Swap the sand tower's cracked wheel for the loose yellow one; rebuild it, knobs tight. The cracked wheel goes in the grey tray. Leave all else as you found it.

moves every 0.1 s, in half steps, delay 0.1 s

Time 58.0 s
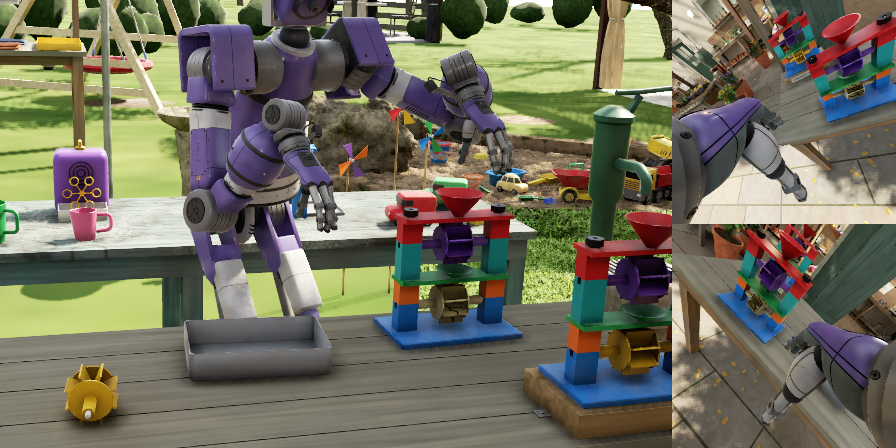C514 R498620726500600500557500418096t515488623i521606624m504606625r487607622e440628765 L586596765500600500443500582096t515512623i521394624m504394625r488393622e589585848

hold
R500508500e503508505 L500508500e498510498
R500526500502500502500e515526519 L500526500e499530496
R499550504504500503500e515544523 L500542500502500500500e499548494
R497564506506500503500e505552517 L500546500e499556492
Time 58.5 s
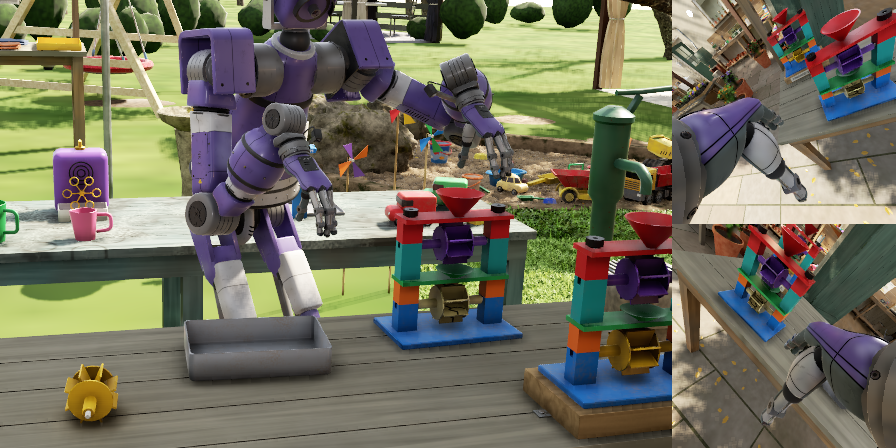C514 R498625726499600501557502418096t515488623i521606624m504606625r487607622e442632769 L586601765500600501443499582096t515512623i521394624m504394625r488393622e589591848

R495560505506500503500e501550506 L500538500e502554490
R497542504504500503500e502536502 L500524500498500500500e501540492
L500506500
hold
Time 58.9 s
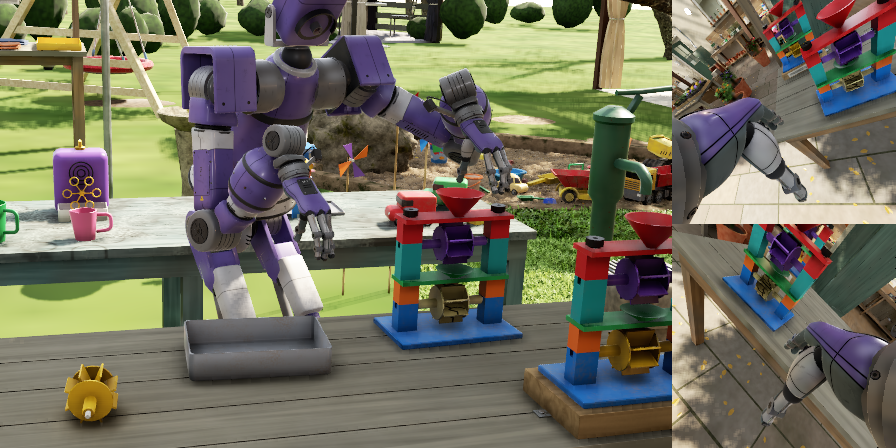C514 R497634727497600504557505418096t515488623i521606624m504606625r487607622e442640769 L586606765500600500443500582096t515512623i521394624m504394625r488393622e589599846

hold
hold
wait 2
Lr500504501
Li501500500m501500500r500524499
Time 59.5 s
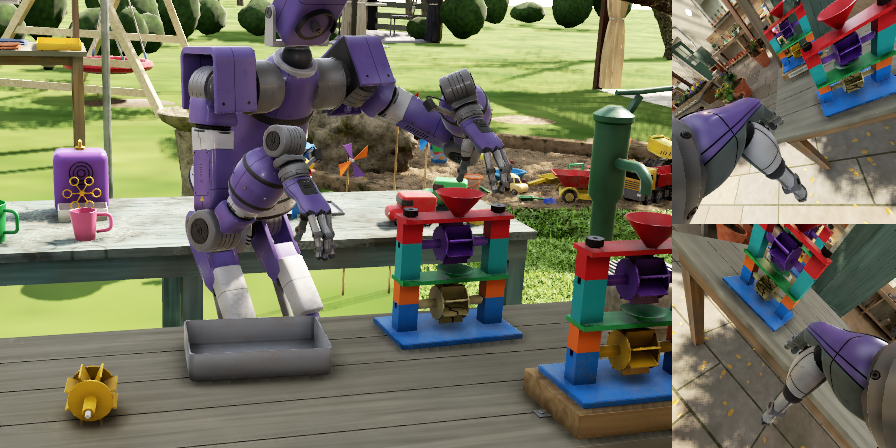C514 R497634727497600504557505418096t515488623i521606624m504606625r487607622e442640770 L586606765500600500443500582096t515512623i521394624m504394625r488393622e589599846

Li502500500m502500500r501558481
Li502500500r502559455
Lr503536450
hold
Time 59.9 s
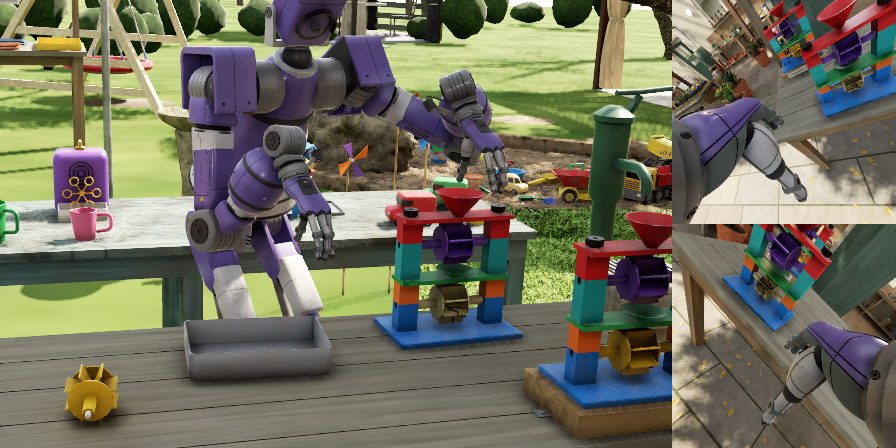C514 R497634727497600504557505418096t515488623i521606624m504606625r487607622e442640770 L586606765500600500443500582096t515512623i523394624m506394625r489457589e589599846

Lr501500486
hold
hold
Rr500497501
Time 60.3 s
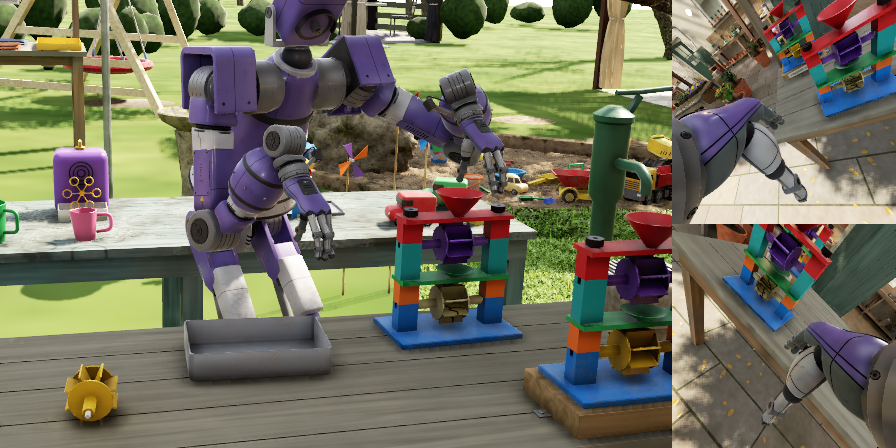C514 R497634727497600504557505418096t515488623i521606624m504606625r487607622e442640770 L586606765500600500443500582096t515512623i523394624m506394625r490460567e589599846

Ri501500500m501500500r500476499
Ri502500500m502500500r501442481
Ri502500500r502441455
Rr503464450
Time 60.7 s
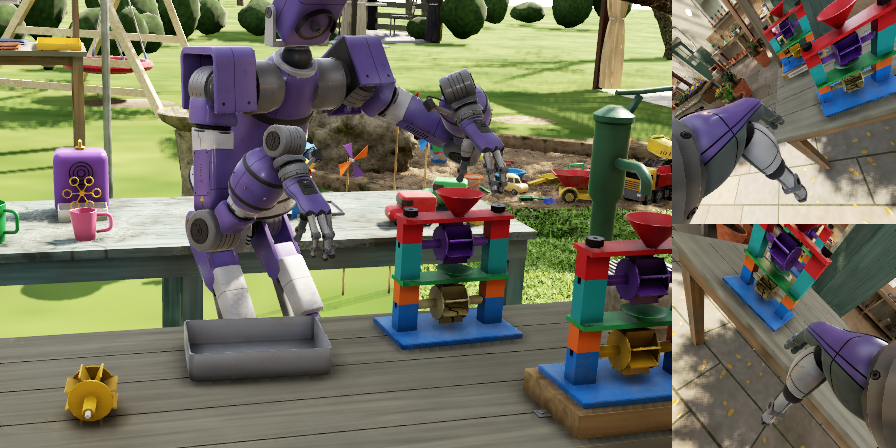C514 R497634727497600504557505418096t515488623i523605624m505606625r487561612e442640770 L586606765500600500443500582096t515512623i523394624m506394625r491460567e589599846

hold
Rr501500486
hold
B501501499
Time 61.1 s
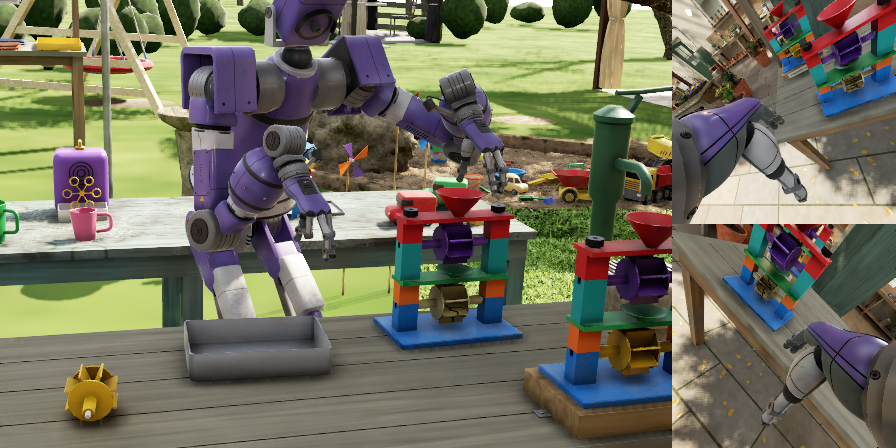C514 R497634727497600504557505418096t515488623i523606624m506606625r490540568e442640770 L586606765500600500443500582096t515512623i523394624m506394625r491460567e589599846

Rr500500499 B504504496
B510510490
B516517483
B522523476
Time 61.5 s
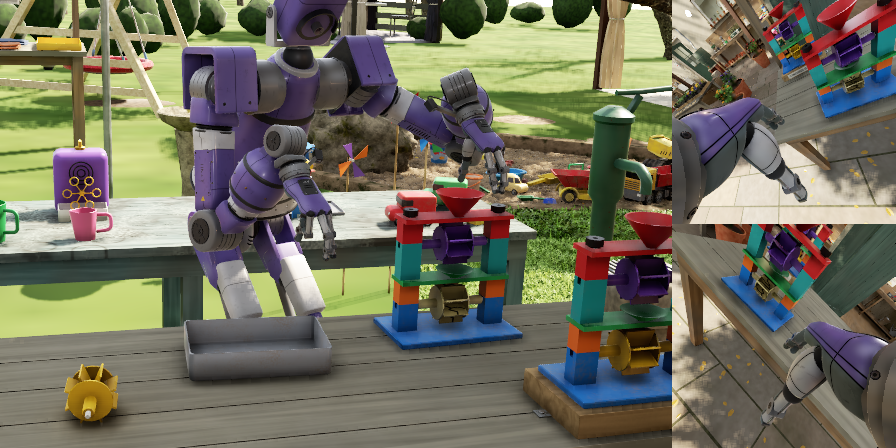C514 R498634726497600504555505417096t515488623i523606624m506606625r490540566e445640769 L587606762500600500445500583096t515512623i523394624m506394625r491460567e594599842

B527528472
B532532468
B535535465
B535535464
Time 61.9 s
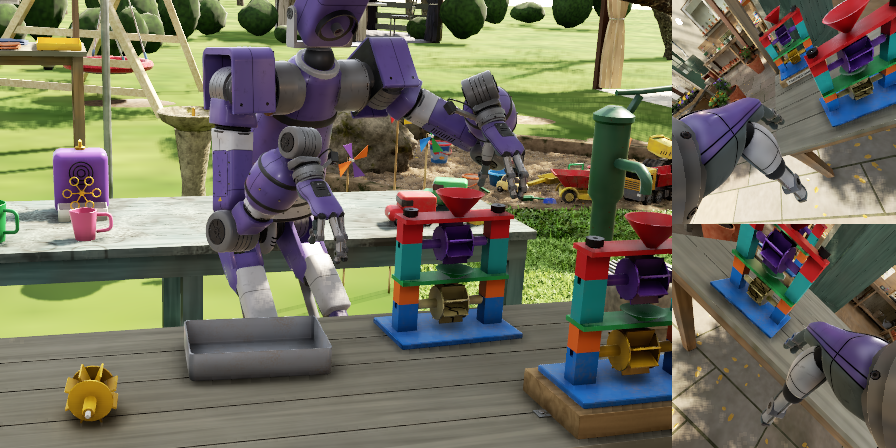C514 R507634721498600504548505412096t515488623i523606624m506606625r490540566e458640768 L598606749500600500452500588096t515512623i523394624m506394625r491460567e612599828

B535536463
B534534465
B532532467
B527527472
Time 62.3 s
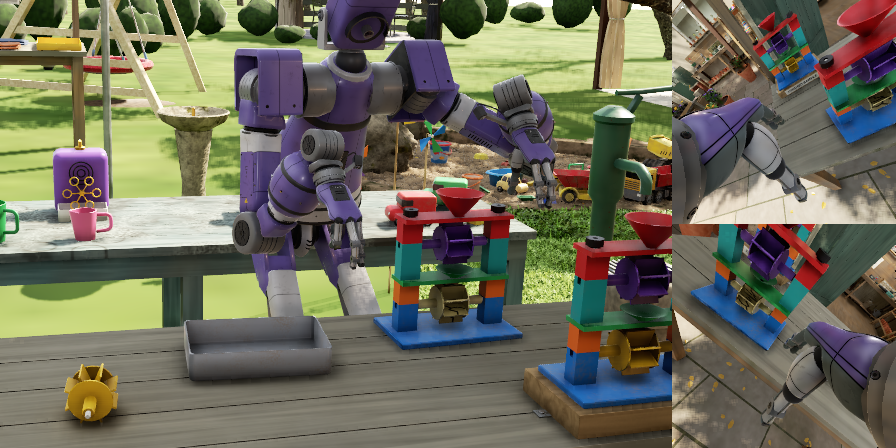C514 R516634714498600504539505408096t515488623i523606624m506606625r490540566e471640766 L610607732500600500461500592096t515512623i523394624m506394625r491460567e631599809

R496500499 B523523476
B517517482
B511511488
B504505495
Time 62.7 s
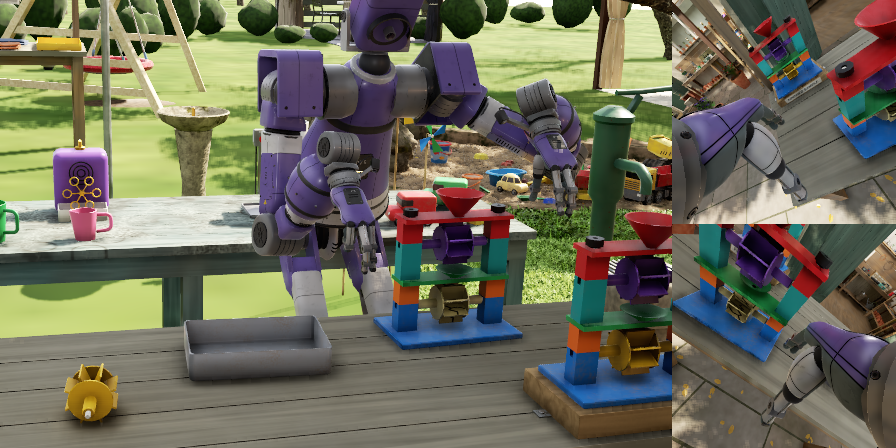C514 R521634708498600505533505406096t515488623i523606624m506606625r490540566e479640764 L616607721500600500467500595096t515512623i523394624m506394625r491460567e641599798

hold
hold
hold
hold
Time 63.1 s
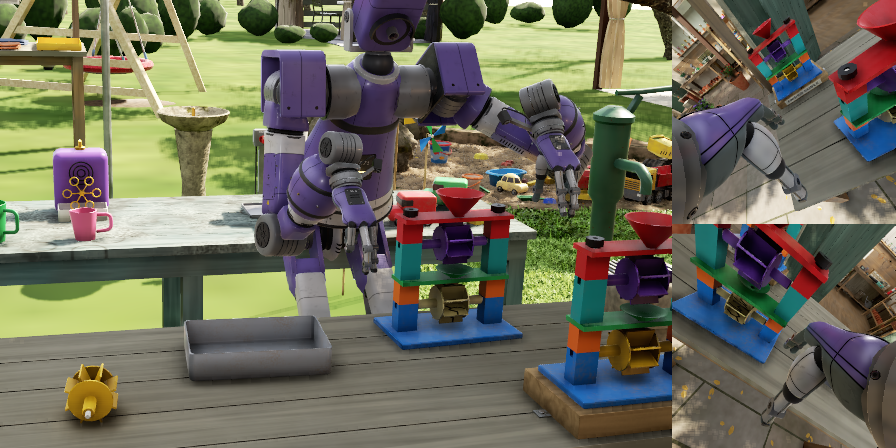C514 R521634708498600505533505406096t515488623i523606624m506606625r490540566e479640764 L616606721500600500468500595096t515512623i523394624m506394625r491460567e641599798

R503494496t500503501i500494501m500497500e498498488 L497494495500502500500t500497501i500506501m500503500
R509482493498502498500t500508501i500489501m500492500e465486450 L491488493500506500500t500492501i500511501m500508500
R511478492t500512501i501486501m500488500e396454391 L485484490500508500500t500488501i501514501m500512500
R508466487500504500500t500511500i501488500m500488500e354400331 L476476482500512500500t500489500i501512500m500512500e501482470
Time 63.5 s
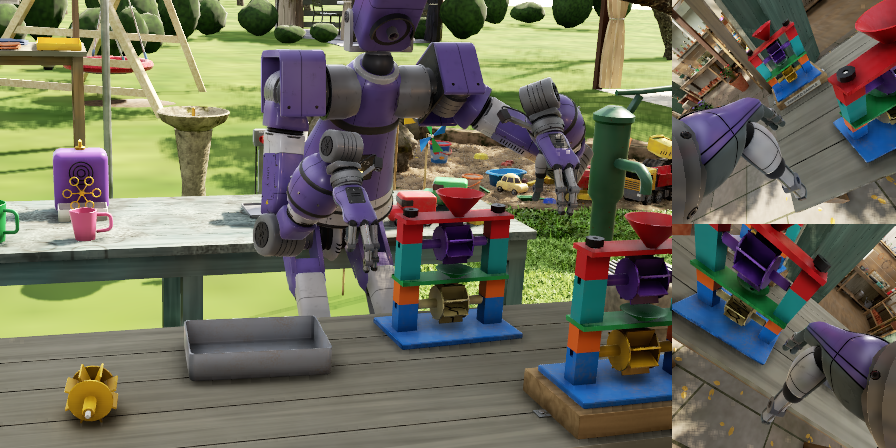C514 R522632708499600504532504405090t515494624i523596626m506601625r490540566e470636753 L615605720500600500470500595090t515506624i523404626m506400625r491460567e641598795

R503448480500510500500t500511500i500489500m500488500e375356315 L464462472500518500500t500489500i500511500m500512500e503470454
R502428472500516500500t500512500i500489500m500488500e425336334 L459454467500520500500t500488500i500511500m500512500e503460444
R507416471500516498500t500514500i500489500m500488500e464338369 L457456467500518500500t500486500i500511500m500512500e499462443
R509406469500518498500t500512500i500495500m500489500e488344397 L448462459500518500500t500488500i500505500m500511500e491462438
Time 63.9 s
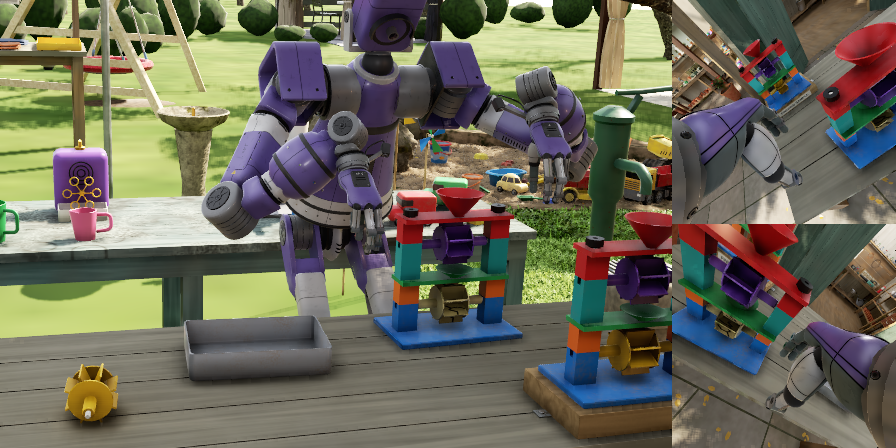C514 R523621703498600502525503403059t515509624i524581626m506585625r490540566e453606720 L608597714500600500482500598059t515491624i524419626m506415625r491460567e641591785

R511402465500518498500t500503500i500496500m501495500e505352418 L432470445500518502500t500497500i500504500m500505500e477466426
R520404463500516498500t500502500m501496500e520368438 L424482440500518502500t500498500m500504500e468480422
R531406458498516498500t500502500i500497500e534382453 L424494442498516500500t500498500i500503500r500500499
R543418456498514500500t501513498i499493499m500493498r500500498e544400464 L440504454498512500500t501487498i499507499m500507498r500500497
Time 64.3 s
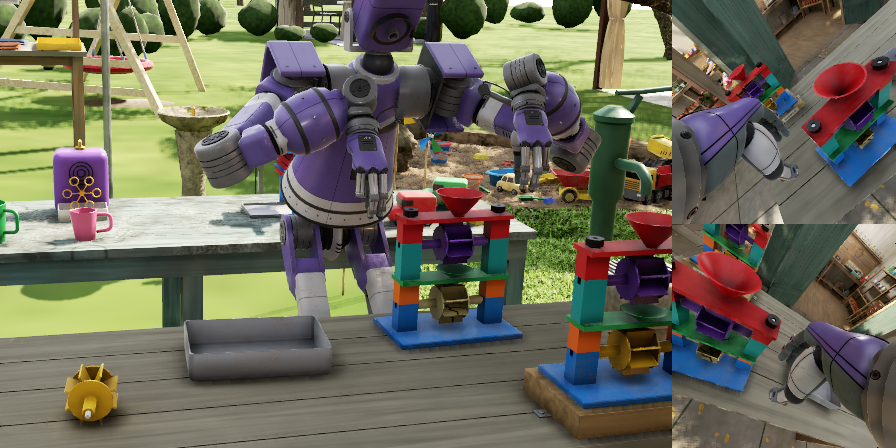C514 R527601696499600502513502401045t515516624i524576626m507576625r490540566e456579706 L594592703500600501494499600045t515484624i524424626m506424625r491460567e635586769

R552434453498514500500t500501500i500499500m500499500r499500500e549414473 L457510467498510500500t500499500i500501500m500501500r499500500
R554460454498512500500t500498500i500502500m500501500e547430481 L473512478500508502500t500502500i500498500m500499500
R549490457498510500500r500500501e534444489 L486512488t499505501r500500501
R540508464498508500500e525460494 L493508495500502500500
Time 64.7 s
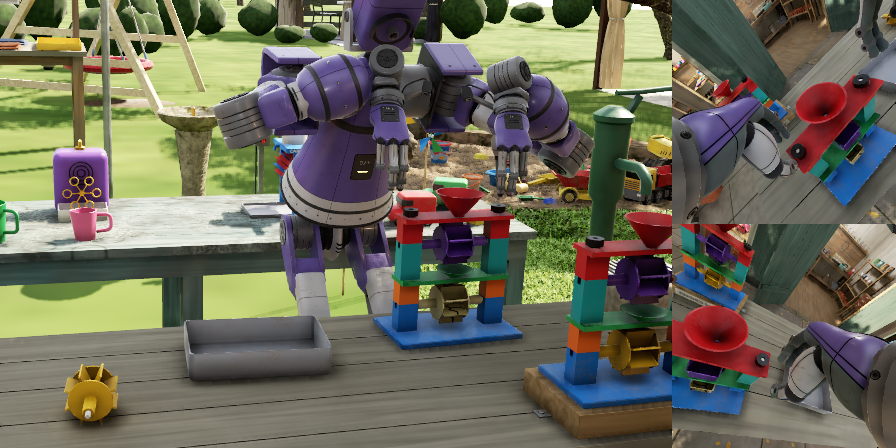C514 R537590686499600501503501400040t515519624i524574625m507574625r490540566e466563702 L586594696500600500501500600040t515481624i524426625m506426625r490460566e631588764

R528516476498506498500e514472498 L496504497498502500500
R516520486498504498500e508484499
R509516493498504498500e500486500
R502514498e502494500
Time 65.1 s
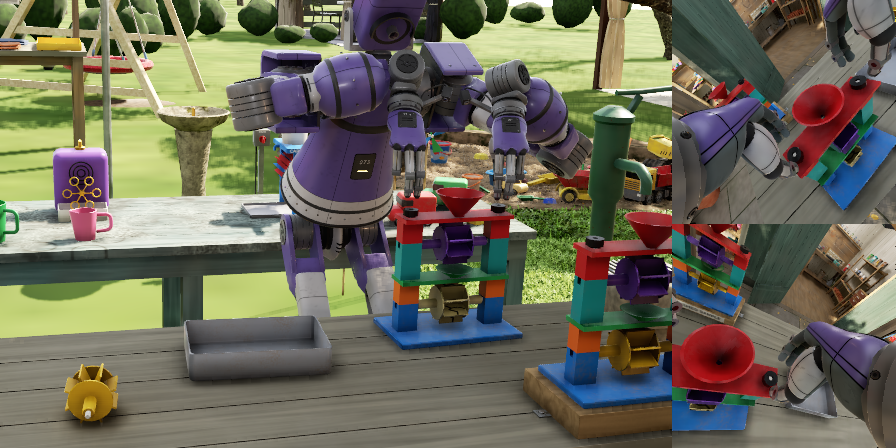C514 R542593682500600500499500400042t515518624i524575625m507575625r490540566e468559702 L585595696500600500502500600042t515482625i524425625m506425625r490460566e631588764

R500504498
hold
R500500500
hold
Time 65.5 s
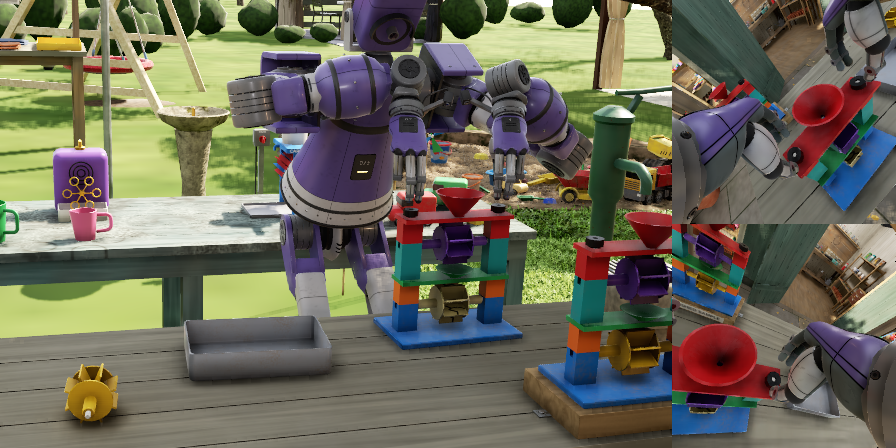C514 R542594681500600500498500400042t515518624i524575625m507575625r490540566e468558702 L585595696500600500502500600042t515482625i524425625m506425625r490460566e631588764

hold
R500510500 L500510500
R498522498 L500520500
R498528498 L500526500
R498526498t500503500i500497500m500498500 L500526500t500496500i500503500m500502500
R500522500t500505500i500495500m500496500 L500520500t500493500i500505500m500504500
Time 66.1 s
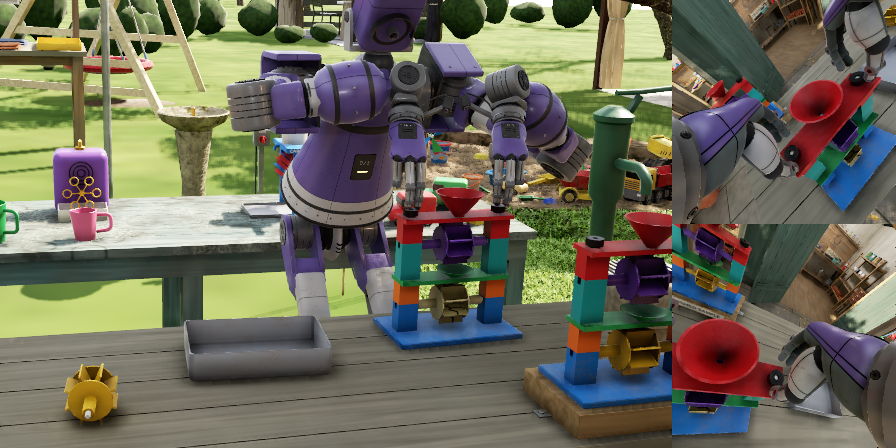C514 R542598681500600500498500400042t515518624i524575625m507575625r490540566e468561702 L585599696500600500502500600042t515482625i524425625m506425625r490460566e631590766

R500516500i500495500m500496500 L500514500i500505500
R500508500t500504500i500495500m500496500 L500508500t500495500i500505500m500504500
Rt500503500i500495500m500496500 Lt500495500i500505500m500504500
Rt500503500i500495500m500496500 Lt500495500i500505500m500504500
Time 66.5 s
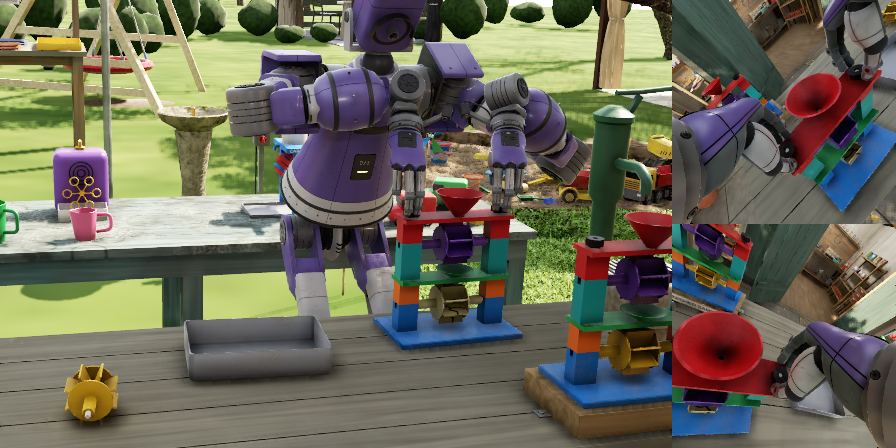C514 R542601681500600500498500400031t515523624i524569625m507570625r490540566e467562702 L585601696500600500502500600029t515475625i524431625m506430625r490460566e631591767

Rt500503500i500495500m500496500 Lt500495500i500505500m501504500
Rt500504500i500495500m500496500 Lt500500499i500505500m501504501
Ri500495500m500496500 Li500501500m500504501
Rt499499500i500499500m500496500 Lm500505500
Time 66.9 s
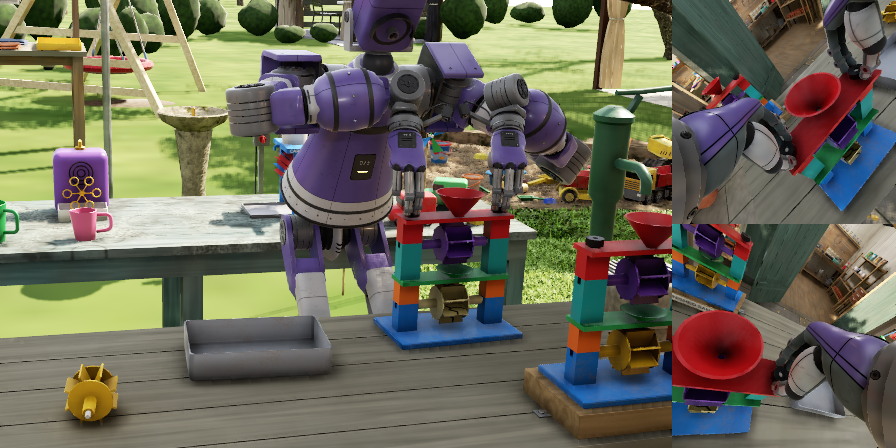C514 R542601681500600500498500400023t516526624i524563626m507565625r490540566e467562702 L585601696500600500502500600023t515473625i524435626m507435626r490460566e631591767

Rt500501500i500498499m499500500 Lt500493499i499504499m500502499
Rt500510498i499495498m499497499r500500499 Lt501486497i499508498m500504497r500500497
Rt501518495i499491497m499494497r500500497 Lt501485497i499508498
Rt501519494i498490497m500492496 Lt501484496i499509498m499506498r500500497
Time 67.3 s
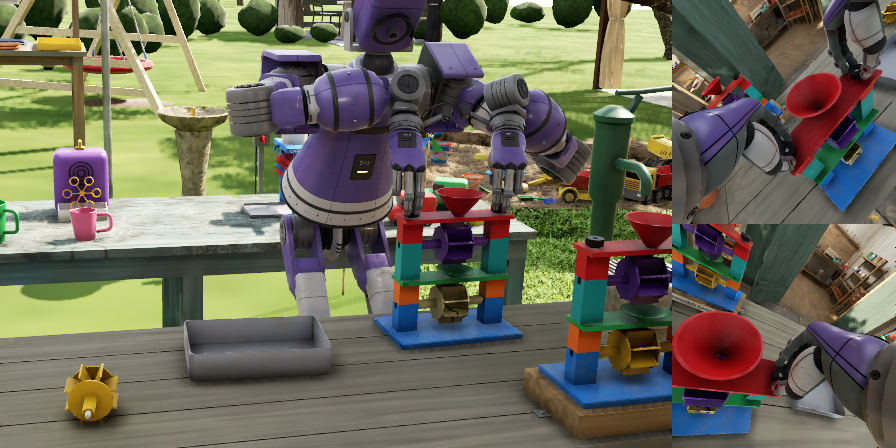C514 R542601681500600500498500400021t515527624i524562625m506564625r490540566e467562702 L585601696500600500502500600020t515472624i524436626m507436625r490460564e631591767

Rt502519495i498490497m500492497r500500497 Lm499506498r500500497
Ri498490497r500500497 Li499509497r500500497
Rt501514496i499492498m500494498r500500497 Lt502485496r500500497
Rr500500497
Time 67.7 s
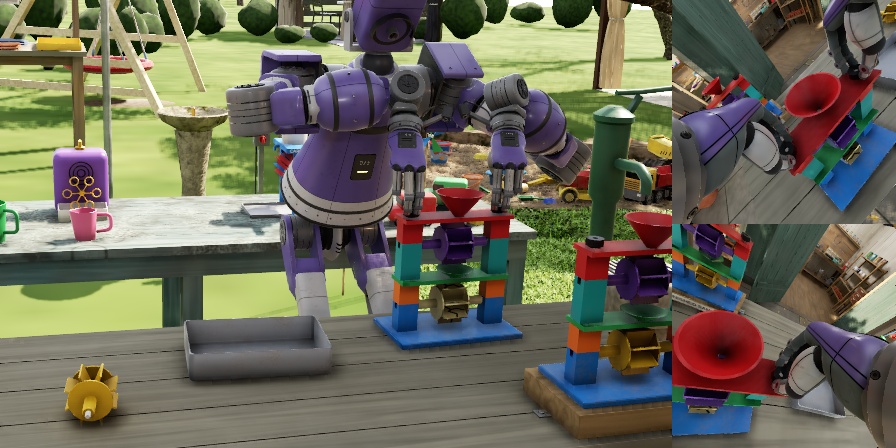C514 R542601681500600500498500400019t515528624i524562625m506563625r490540561e467562702 L585601696500600500502500600019t515471624i524437626m506437625r490460560e631591767

Rr500501497 Lt502484495r500499497
R500500500500494500500t501514496 L500500498500494500500
R500500500500486500500r500501498 L500500498500484500500
R500500500500472500500t501513497r500501498 L500500500500470500500i498509497r500499499
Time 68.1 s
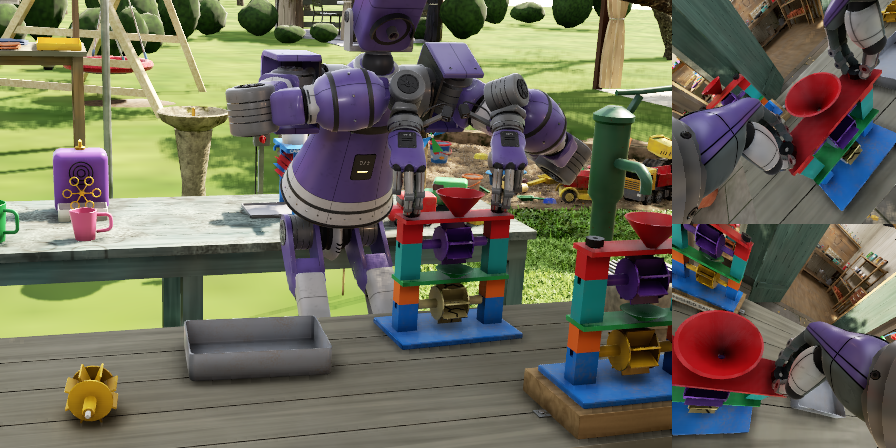C514 R542601681500600500501500400019t516528624i524562626m506563625r490541558e466562702 L585601696500600500499500600019t515471624i525437625m506437625r490459557e631592766

R500500500500460500500 L500500500500458500500t503483495m500506497
R500500500500446500500m500495498r500501499e454500511 L498500500500444500500i497510497m500507497r500499499e488476472
R500500500500438500500 L498498500502434500500t504483495r499499499e493452465
R500500500500430500500t499514496 L500498500502426500500i498510497e492436460
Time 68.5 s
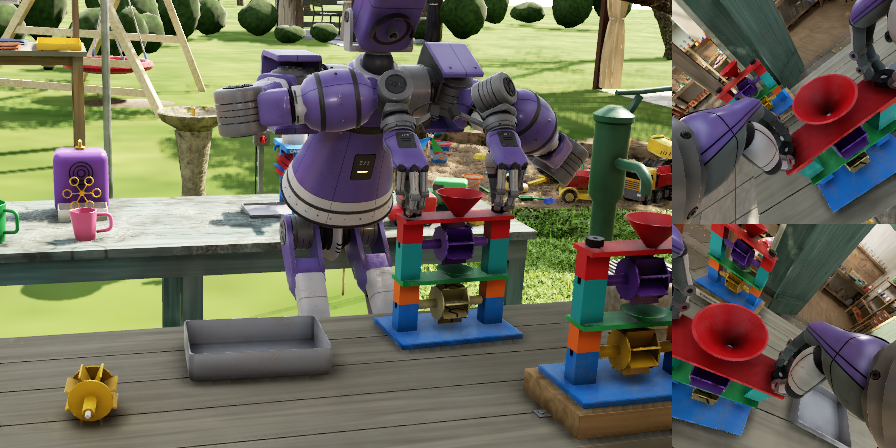C514 R542601681500600500532500405019t516528624i524562626m506563625r490543556e458563704 L585601696500600500466500594019t514471624i524437625m506437625r490458556e628587761

R500500500500428500500 L498500500500424500500t504485496i499510497m500506498e488420458
R498500500500430500500t500516495i498491497m500494497 L498500500500426500500t504487496i499509497m500505498e486394459
R498500500500432500500t500513497i498493498m500495498 L498500500500428500500t503491498i499506498m500503499e483382465
R498500498498442498500t500504499i500498499m500498499 L500500500500438500500t501497500i499502500m500501500e478400472
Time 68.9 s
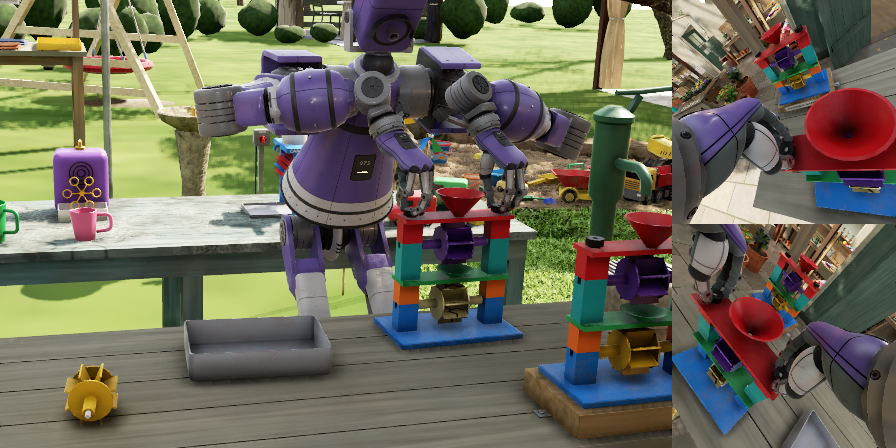C514 R542601681499600500573501432019t516528624i524562626m506563625r490543556e450564707 L585601696500600500424500565019t514471624i524437625m506437625r489457556e626568753

R500500498498450498500t500499500i500501500m500501500 L500498500500446500500t500501500i499499500m500499500e475422478
R500500500500464500500t500499500i500501500 L500498500500462500500t500501500i500499500e478448484
R500500498500478500500t499498500i500502500m500502500 L500500498500476500500t500501500i500498500m500498500
R500500500500496500500t499498500i500502500m500503500 L500500498500496500500t500502500i500498500m500498500e496478499
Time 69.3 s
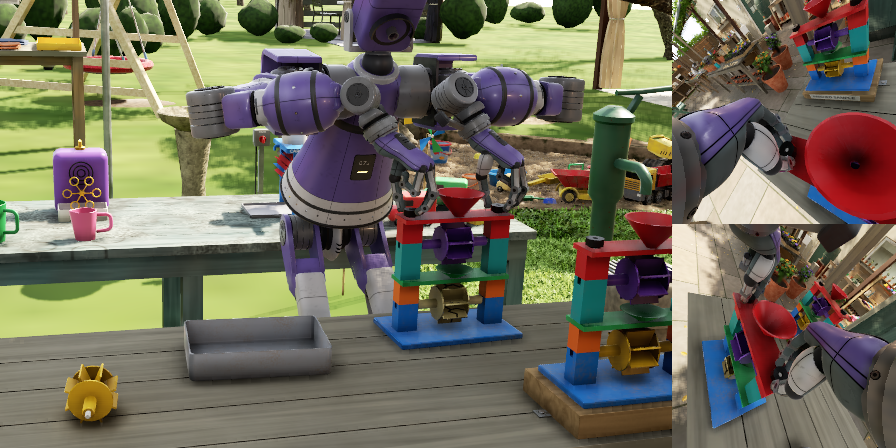C514 R542601681500600500591500458023t517526625i524564626m506565625r490543556e448565708 L585601696500600500407500536023t513473624i524435626m506435625r489457556e621556749

R500500500500512500500t499495500i500507500m500506500r500499501 L500502500502514500500t501505500i500494500m500494500r500501502e509478509
R500500500500530500500t499492500i500510500m500508501r500499505 L500498500500532500500t501508500i500492500m500493500r500501505e521464521
R500500500500546502500t499495500r500498506 L500498500500546500500t501505500m500494500r501503506e526462530
R500500502500560500500t499498500m500503500r500498506 L500498500500562500500r501502506
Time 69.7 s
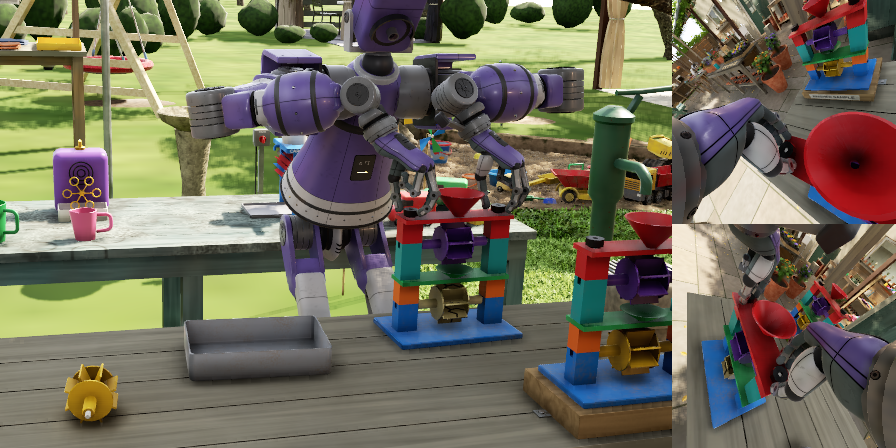C514 R542601681500600500585500447037t515520625i524572626m506572625r490542559e449564707 L585601696500600500412500547036t514479624i524428626m506429625r489458559e624550753

R500502502500572500500t500501500i499501500r500499505 L500502502502574502500r500501505e549496550
R502500500500582500500 L502500500500584502500
R502500500500588500500t500505500i500496500m500497500r500500502 L502498500500590502500t501496500i500504500m501502500r500500502
R502500500500592500500t500506500i500494500m500495500e572486477 L502500500500594500500t501494500i500506500m501505500
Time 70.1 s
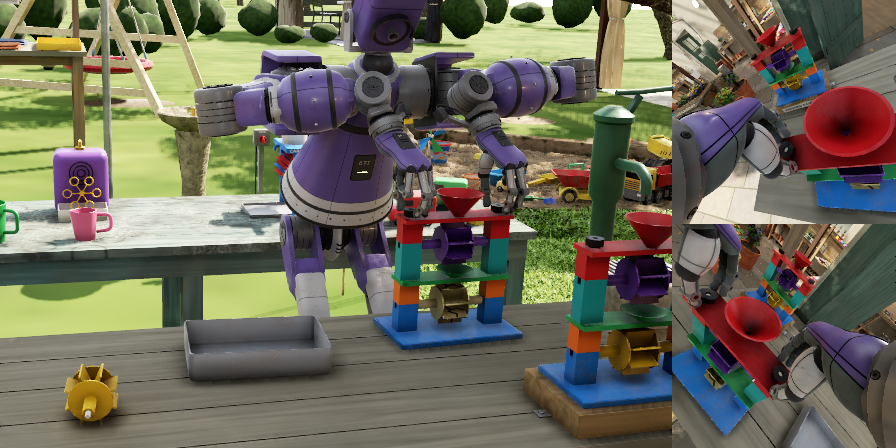C514 R542601681500600500547500412039t515520625i523574626m506573625r490540565e457563704 L585601696500600500449500586039t514480624i524426626m506427625r490460565e635550764

R500500500500592500500i500494500m500495500 L500500500500594500500i500507500
R500500500502586502500t500505500i500494500m500495500e577476484 L500500500498588502500t500496500i499507500m500505500
R502500500502578502500t500505500i500494500m500495500e575462489 L500500498498580502500t500496500i499507500m500505500
R502500500500566502500t500502500i500494500m500495500e563450496 L502500498500568502500t500496500i500507499m500505500
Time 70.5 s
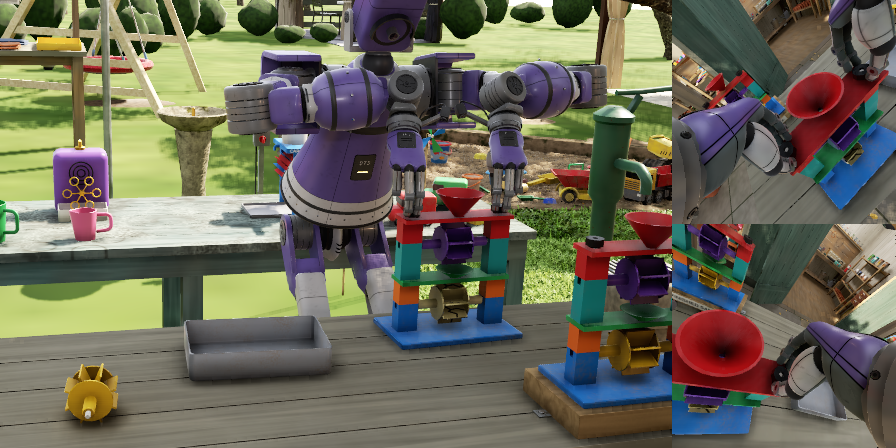C514 R542601681500600500486500401025t515526625i524566626m506567625r490540566e472558701 L585601696500600500511500599025t515474624i524435626m507433625r490460566e642554774

R500500500500556500500t500499500i500494500m500495500e551456500 L502500498500556502500t500501500m500505500
R498500500500540500500t500503499i500498499m500499499e534464501 L502500498500540502500i500501499m500505500
R498500500500524500500t501510497i499497498m500497498r500500499 L500500500500524500500t499495499i499503499m500501499
R500500500500504500500t502518495i499495498m500494497r500500497e508482503 L500500502500506500500t500487497i499506498m499502498r500499499
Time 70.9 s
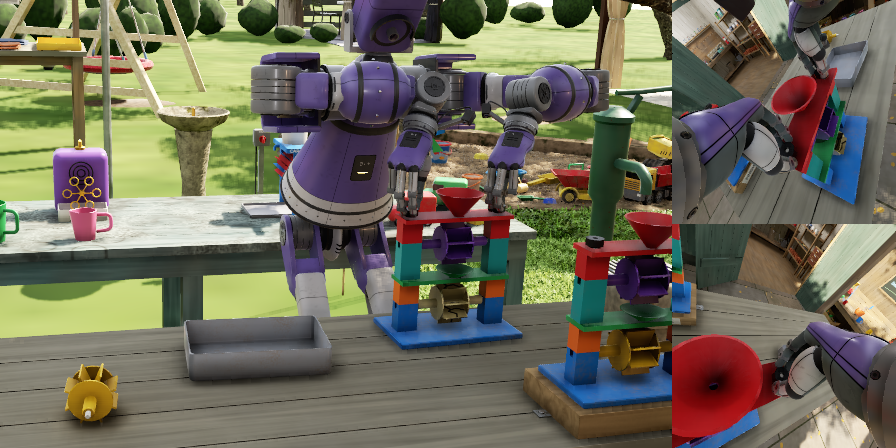C514 R542601681500600499452500412021t514527625i524561625m506564625r490540566e479551701 L585601696500600500546500589023t516475625i524437626m507438626r490460566e643556776

R500500500502488500500t503521494i499493498m499492497e489478504 L500500502500488500500t501484496i499509498m499504498r500500497
R500498500500470500500r500500497e474464508 L500500500500470500500
R498500500500454500500t502518495i499492498m500491497r500500497 L498500500502454500500m500505498r500500497
R498500500500440500500e448488508 L498500500502440500500t502487497i498509497r500500497
